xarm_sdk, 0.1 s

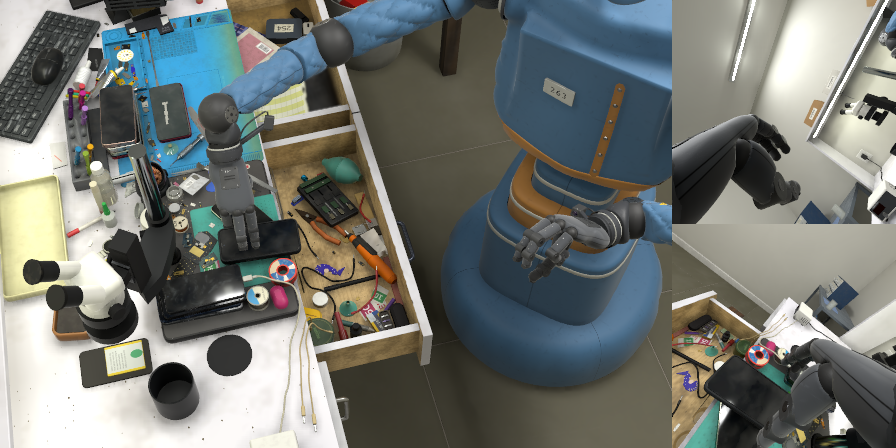R 639 -453 108, 0 0 -100, 76 65 0, 92, tips 17 -7 124, 29 101 125, 6 101 125, -13 40 67. L 549 71 257, 92 -25 -31, -20 39 -90, 40, tips 16 -19 123, 26 -75 124, 6 -75 124, -13 -40 67. Camera 1419 277 1709, -45 -30 -84, -52 85 -3
right.set_servo_cartesian([639.0, -453.4, 108.1, -179.8, 0.1, 130.9])
right.set_gripper_position(813)
right.move_thumb(17.0, -7.4, 123.6)
right.move_index(28.5, 100.9, 125.0)
right.move_middle(5.6, 100.9, 124.5)
right.move_ring(-13.1, 40.0, 66.7)
left.set_servo_cartesian([548.9, 71.3, 257.1, -109.0, 18.0, -111.5])
left.set_gripper_position(356)
left.move_thumb(16.5, -18.5, 123.2)
left.move_index(26.1, -75.1, 124.2)
left.move_middle(5.6, -75.3, 124.1)
left.move_ring(-13.1, -40.4, 67.2)

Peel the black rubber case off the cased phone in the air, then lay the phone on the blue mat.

right.set_servo_cartesian([643.5, -450.3, 84.2, -179.8, 0.2, 130.9])
right.set_gripper_position(815)
right.move_thumb(16.8, -8.0, 122.9)
right.move_index(29.0, 100.4, 124.7)
right.move_middle(5.6, 100.7, 124.6)
right.move_ring(-12.9, 39.9, 67.1)
left.set_servo_cartesian([548.7, 71.2, 257.3, -109.0, 18.0, -111.5])
left.set_gripper_position(357)
left.move_thumb(16.2, -18.3, 123.3)
left.move_index(25.9, -75.2, 124.2)
left.move_middle(5.6, -75.4, 124.2)
left.move_ring(-13.1, -40.4, 67.3)
